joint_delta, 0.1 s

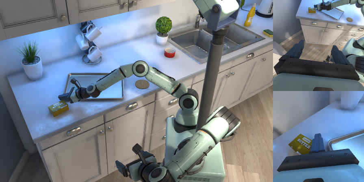R joints 7 53 18 71 37 -23 113, 720 -161 52, 92 -1 -38, -1 -100 0, 0. L joints 24 -18 -23 104 36 89 70, 231 344 271, 49 -65 -58, -81 -59 -3, 94. Torso joints 326. Camera 181 862 1070, 6 -75 -66, -99 -12 4

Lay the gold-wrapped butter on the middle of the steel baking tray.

R500500499502501501500500
